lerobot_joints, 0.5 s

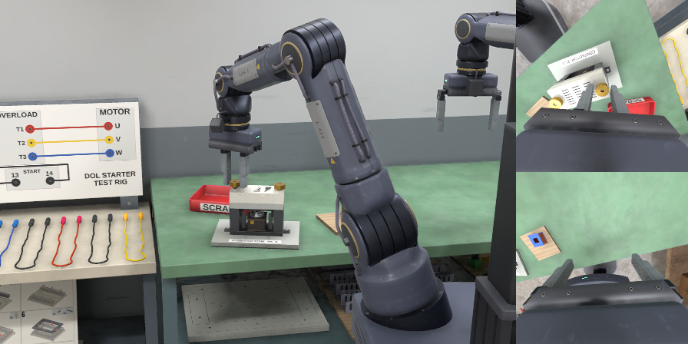R joints -40 25 -15 74 -12 91 27, 450 -76 238, 0 0 -100, 0 -100 0, 110. L joints 12 8 -19 90 -15 72 122, 370 463 132, 0 0 -100, 51 86 0, 31. Torso joints 437. Base. Camera -1059 454 577, 96 -3 -29, -3 -100 0
{"right_j1.pos": -40.4, "right_j2.pos": 25.4, "right_j3.pos": -15.1, "right_j4.pos": 73.6, "right_j5.pos": -11.5, "right_j6.pos": 90.8, "right_j7.pos": 26.9, "right_grip.pos": 100, "left_j1.pos": 12.2, "left_j2.pos": 7.6, "left_j3.pos": -19.0, "left_j4.pos": 90.4, "left_j5.pos": -15.3, "left_j6.pos": 72.4, "left_j7.pos": 122.1, "left_grip.pos": 29, "t1.pos": 437.1, "forward.pos": 0.0, "left.pos": 0.0, "turn_left.pos": 0.0}

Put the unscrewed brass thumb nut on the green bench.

{"right_j1.pos": -40.4, "right_j2.pos": 25.4, "right_j3.pos": -15.1, "right_j4.pos": 73.6, "right_j5.pos": -11.5, "right_j6.pos": 90.8, "right_j7.pos": 26.9, "right_grip.pos": 100, "left_j1.pos": 16.1, "left_j2.pos": 7.4, "left_j3.pos": -14.5, "left_j4.pos": 90.4, "left_j5.pos": -16.1, "left_j6.pos": 72.8, "left_j7.pos": 58.3, "left_grip.pos": 29, "t1.pos": 437.0, "forward.pos": 0.0, "left.pos": 0.0, "turn_left.pos": 0.0}
